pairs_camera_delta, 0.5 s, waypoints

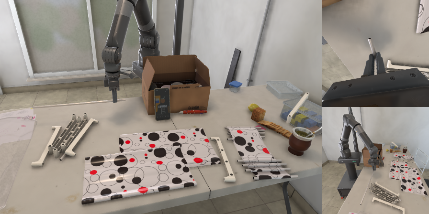R -228 -39 1139, -4 86 51, 22 50 -84, 8. Camera 662, 3 -86 -51

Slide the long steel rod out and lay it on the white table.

position x=+0 y=+17 z=+97 rotation rx=+0.1 ry=-0.1 rz=+0.1 grip=-8
